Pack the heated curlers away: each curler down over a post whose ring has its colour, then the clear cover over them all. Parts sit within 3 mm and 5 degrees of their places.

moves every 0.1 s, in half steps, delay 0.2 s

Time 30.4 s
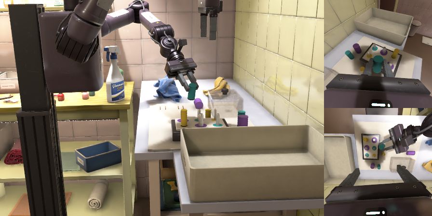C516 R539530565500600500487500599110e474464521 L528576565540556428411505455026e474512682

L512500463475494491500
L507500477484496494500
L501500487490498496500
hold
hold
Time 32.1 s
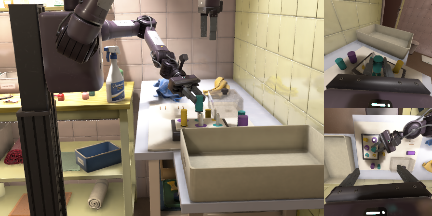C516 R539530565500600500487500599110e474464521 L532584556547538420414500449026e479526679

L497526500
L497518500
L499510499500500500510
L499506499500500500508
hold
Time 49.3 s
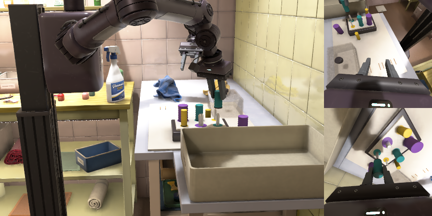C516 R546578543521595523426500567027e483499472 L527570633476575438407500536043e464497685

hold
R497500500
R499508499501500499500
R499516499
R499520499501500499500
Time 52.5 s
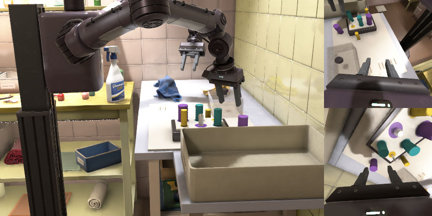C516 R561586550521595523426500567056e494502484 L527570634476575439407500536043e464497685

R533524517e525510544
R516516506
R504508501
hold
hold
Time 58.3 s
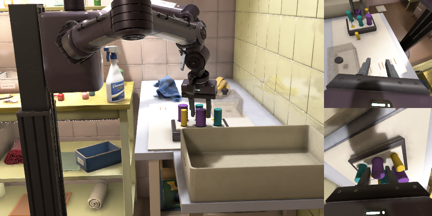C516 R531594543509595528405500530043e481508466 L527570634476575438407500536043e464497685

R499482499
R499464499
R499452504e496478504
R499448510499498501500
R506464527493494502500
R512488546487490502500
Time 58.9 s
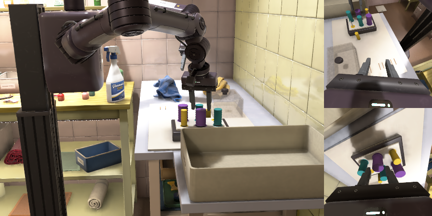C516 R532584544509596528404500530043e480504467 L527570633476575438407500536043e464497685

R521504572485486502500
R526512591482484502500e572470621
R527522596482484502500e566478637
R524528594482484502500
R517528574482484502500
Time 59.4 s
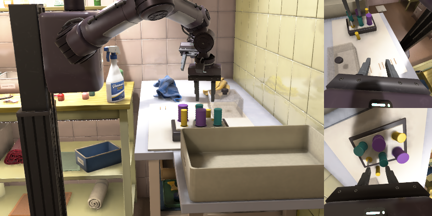C516 R538586564503599514401501517043e496496493 L527570634476575438407500536043e464497685

R511528550485484502500
R506520524489488501500
R500510506492492500500
R499504499
hold
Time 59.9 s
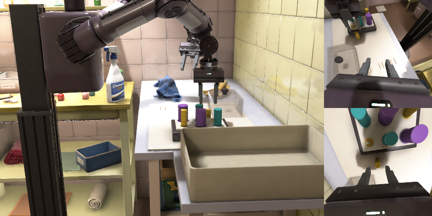C516 R542592577500600501400500505043e502497515 L527570634476575438407500536043e464497685

hold
hold
R497510497
R498524496
R498534496
R497538497
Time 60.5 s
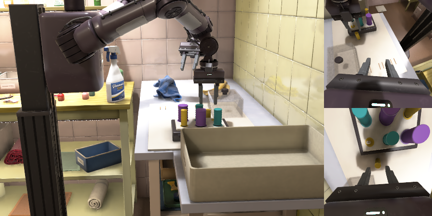C516 R542594577500600500400500504043e503498517 L527570634476575438407500536043e464497685

R497534497
R499528499500500500471
R499516499
R499508499
hold
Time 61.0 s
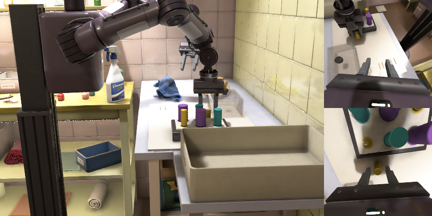C516 R542603576499600500400499504043e505503518 L527570634476575438407500536043e464497685

hold
R497498497
hold
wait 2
R499486499
R499468499e493480505
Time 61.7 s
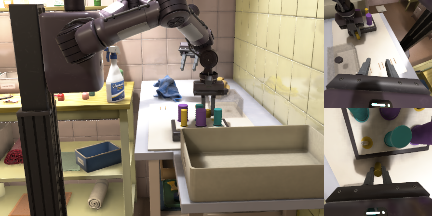C516 R542604576500600500400500504021e505503518 L527570634476575438407500536043e464497685

R497444497
R498422496
R499414489
R502418477
R506436457
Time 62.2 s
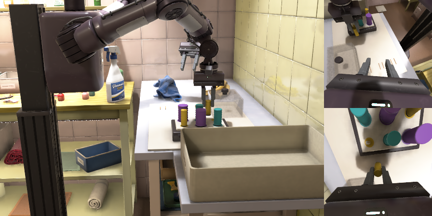C516 R542593576500600500400500504021e502497517 L527570634476575438407500536043e464497685

R509460439e483476468
R512482433
R511494437
R507500453499500499500
R504500471
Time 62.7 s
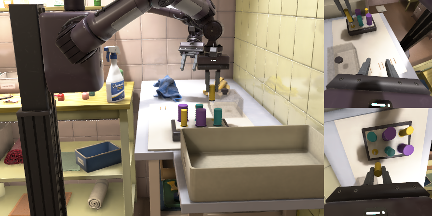C516 R544578564500600500400500504021e497489508 L527570634476575438407500536043e464497685

R499498486
hold
hold
R499500499
hold
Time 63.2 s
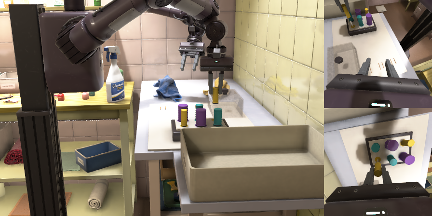C516 R545578557500600500400500504021e496489503 L527570634476575438407500536043e464497685

hold
R497508500
R497516500
R499522499
R499522499
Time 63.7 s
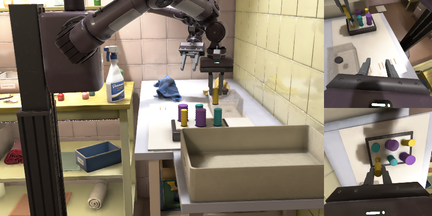C516 R546580557500600500400500504021e496489503 L527570634476575438407500536043e464497685

R499522499
R499522499
R497526497
R497530497
R499530499
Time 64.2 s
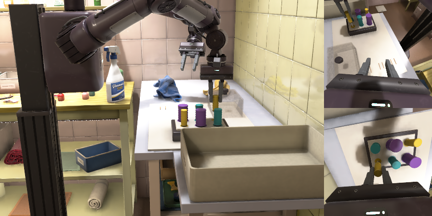C516 R546587557500600500400500504021e498493503 L527570634476575438407500536043e464497685

R499526499
R499518499
R499510499500500500510
R497506497500500500508
hold
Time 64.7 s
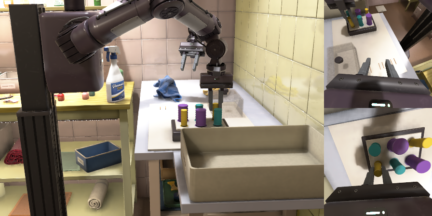C516 R546593557500600500400500504021e500497503 L527570634476575438407500536043e464497685

hold
hold
hold
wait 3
R499484499e498490509
R499466499e492480509
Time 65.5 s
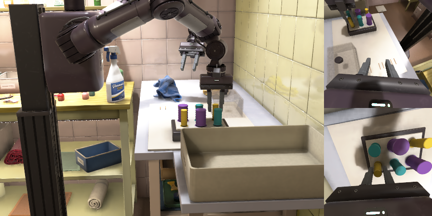C516 R546594557500600500400500504029e500497503 L527570634476575438407500536043e464497685

R497448500
R497438506501504499521
R505450521504510498500
R512474538507518498500
R518492561508524497500
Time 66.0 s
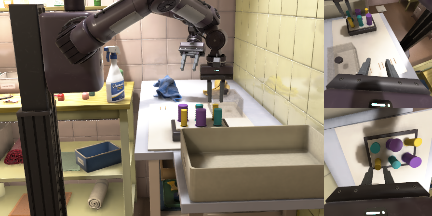C516 R546584558500600500400500505029e497492504 L527570634476575438407500536043e464497685

R524498581510528495500
R526500593510528495500
R528498598511528497500e517520574
R528498598512530495500e513522579
R528498598511530494500e509528580
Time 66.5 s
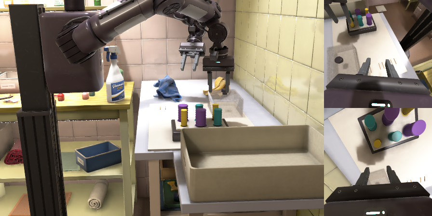C516 R553581579505600508405502530050e502496519 L527570634476575438407500536043e464497685

R527500596511528494500e505532588
R529498593512528495500e498532587
R526498585512528495500
R520498571511528494500
R513498549508522497500
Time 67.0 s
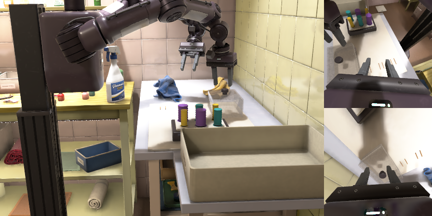C516 R561581604511598515416502554050e503501537 L527570634476575438407500536043e464497685

R509498526505514497500
R502498510
R499498499
hold
hold
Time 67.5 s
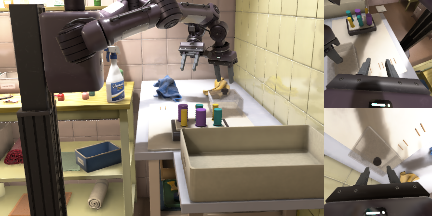C516 R565580617517597519426500567050e501506548 L527570634476575438407500536043e464497685

hold
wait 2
R497500495
hold
hold
R496498496
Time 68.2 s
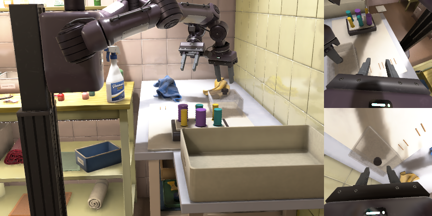C516 R565581617518597519426500567050e501506548 L527570634476575438407500536043e464497685

hold
R497504495
R497516495
R497528497
R497536497
R497536497
R496532496
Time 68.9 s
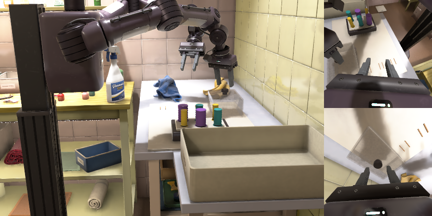C516 R565585617517597519426500567050e502508548 L527570634476575438407500536043e464497685

R496522496501500501471
R497512497
R497504497
hold
hold
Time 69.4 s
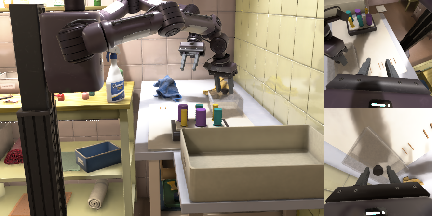C516 R565592617517597519426499567045e503512547 L527570634476575438407500536043e464497685

hold
hold
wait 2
R496484496501500499504
R496466496
R498438496
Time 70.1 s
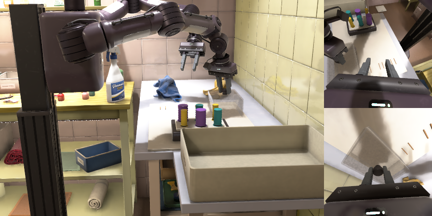C516 R565592617517597519426499567029e503512547 L527570634476575438407500536043e464497685

R497416497
R494406497e479460524
R493412493500496500500e477458523
R489434482499488499500
R486460471500478500500
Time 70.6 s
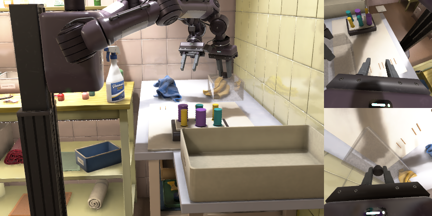C516 R565572617517597520426500567029e500504548 L527570634476575438407500536043e464497685

R481482459501470501500
R474494448500466500500
R468498442500464500500
R467500441500464500500
R467498441500464500500
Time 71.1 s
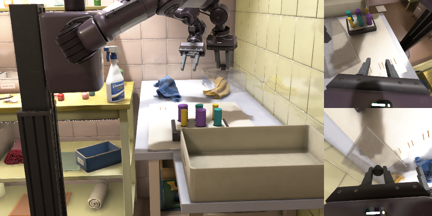C516 R559565605511597524410500543029e501494531 L527570634476575438407500536043e464497685

R468498439500464500500
R468500439499464501500
R468498439499464501500e489486452
R470498441500464500500e486484455
R468498439500464500500
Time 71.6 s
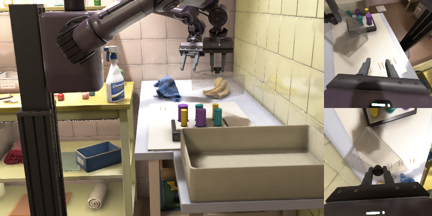C516 R551565589502597526400500509029e499491513 L527570634476575438407500536043e464497685

R468498439500464500500
R470498441500464500500
R468500439499464501500
R468498439499464501500
R470498441500464500500
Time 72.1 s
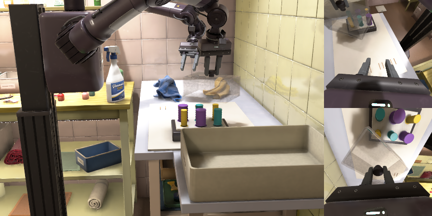C516 R543565573493597525404500474029e494488500 L527570634476575438407500536043e464497685

R468498442500464500500
R470498441500464500500
R470498441500464500500e478484483
R472500448500464500500e480482490
R476498457500466500500
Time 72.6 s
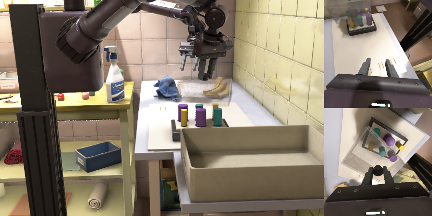C516 R535565558486596522417500445029e489486492 L527570634476575438407500536043e464497685

R484498470500474500500
R490498481499484499500
R494498492497492500500
hold
R497500500
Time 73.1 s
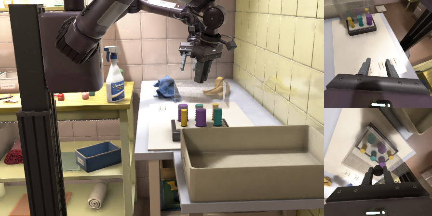C516 R531564550481597518432500426029e484482489 L527570634476575438407500536043e464497685

hold
hold
hold
R497498500
R499498501
hold
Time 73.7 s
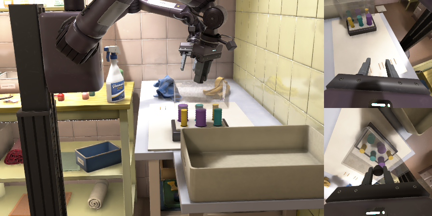C516 R531565550481597517433499426029e484482490 L527570634476575438407500536043e464497685

hold
hold
R496504499501500499500
R496510499e511516497
R499518499e518524495
R499526499
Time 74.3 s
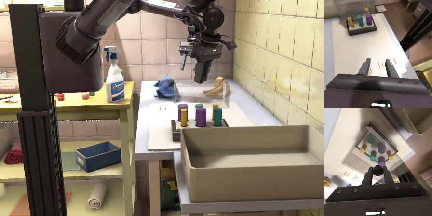C516 R531565550481597517433500426029e484482490 L527570634476575438407500536043e464497685

R499532499
R497536500
R496536499
R497534497
R499528499e517526499
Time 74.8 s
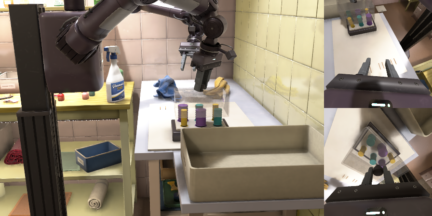C516 R531574550481597517433500426029e488488487 L527570634476575438407500536043e464497685

R497522500e517528499
R499516499
R499512499
R497510500
R497508500
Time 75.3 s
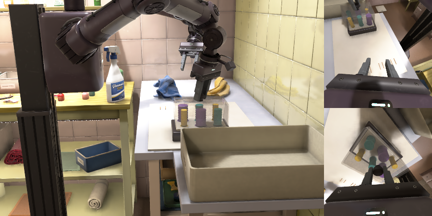C516 R531581550481597517433500426029e491493486 L527570634476575438407500536043e464497685

R499506499
R499506499
R499506499
R496504499
hold
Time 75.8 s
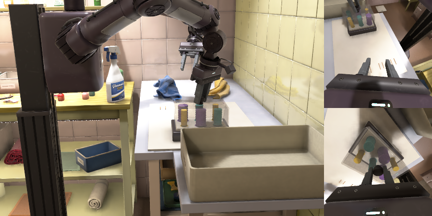C516 R531583550481597517433500426029e491494486 L527570634476575438407500536043e464497685

hold
R499498499
hold
hold
hold
R499500499500500500521
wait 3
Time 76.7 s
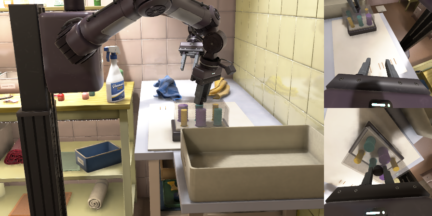C516 R531584550481597517433500426029e491494486 L527570634476575438407500536043e464497685

hold
hold
R496496499
R496486499
R496472499
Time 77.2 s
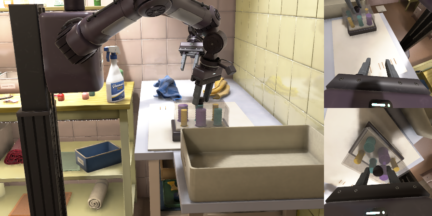C516 R531584550481597517433500426050e492494486 L527570634476575438407500536043e464497685

R496446499
R496420496
R488418484
R477436469
R464462444e461486465
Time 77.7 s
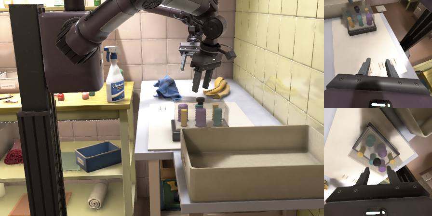C516 R531570549481597517433500426050e488490486 L527570634476575438407500536043e464497685

R456484423e453498447
R454496419e449500446
R456500426e451500456
R466500445e464504468
R478500467e481504483
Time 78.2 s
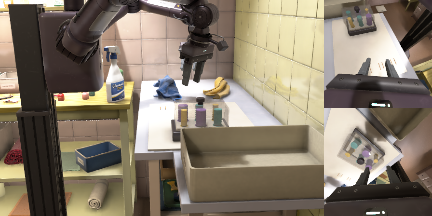C516 R520563532481597518433501426050e475487474 L527570633476575438407500536043e464497685

R489500485
hold
hold
hold
hold
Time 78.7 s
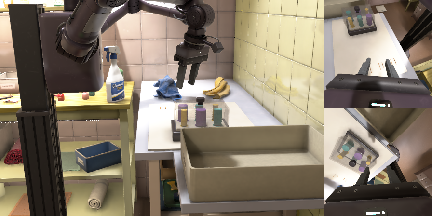C516 R517563525481597518433500426050e469488468 L527570634476575438407500536043e464497685

hold
hold
hold
hold
hold
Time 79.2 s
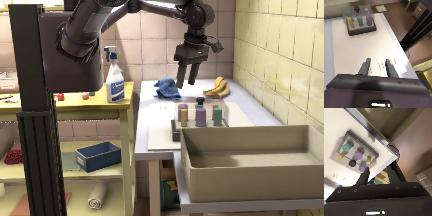C516 R516563525481597517433500426050e469488468 L527570634476575438407500536043e464497685

hold
hold
hold
hold
hold
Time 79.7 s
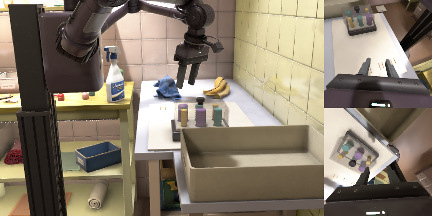C516 R516563525481597517433500426050e469488468 L527570634476575438407500536043e464497685

done
